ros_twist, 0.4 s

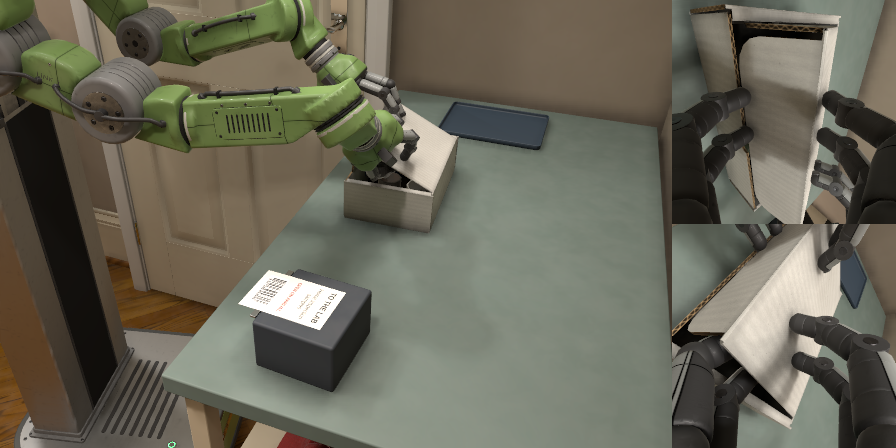R 593 -32 111, 26 75 -60, 68 30 67, 10, tips 18 -14 145, 18 12 143, -18 14 144, -18 -9 146. L 569 81 108, 69 -16 -71, 69 -15 70, 56, tips 18 37 146, 18 -35 147, -18 -35 146, -18 38 147. Base. Camera 621 -980 597, -11 83 -55, 99 13 0

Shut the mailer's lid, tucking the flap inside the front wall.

right_twist: {linear: {x: -0.020, y: -0.045, z: 0.003}, angular: {x: -0.14, y: 0.12, z: 0.09}}
right_gripper: {position: 0.028}
right_thumb: {thumb_x: 0.000, thumb_y: -0.029, thumb_z: 0.004}
right_index: {index_x: 0.000, index_y: 0.030, index_z: 0.008}
right_middle: {middle_x: 0.000, middle_y: 0.028, middle_z: 0.006}
right_ring: {ring_x: 0.000, ring_y: -0.036, ring_z: 0.001}
left_twist: {linear: {x: 0.000, y: 0.000, z: 0.000}, angular: {x: 0.00, y: 0.00, z: 0.00}}
left_gripper: {position: 0.065}
left_thumb: {thumb_x: 0.002, thumb_y: -0.001, thumb_z: 0.003}
left_index: {index_x: 0.000, index_y: -0.006, index_z: -0.001}
left_middle: {middle_x: 0.000, middle_y: -0.007, middle_z: 0.001}
left_ring: {ring_x: 0.000, ring_y: 0.000, ring_z: 0.000}
cmd_vel: {linear: {x: 0.000, y: 0.000}, angular: {z: 0.000}}
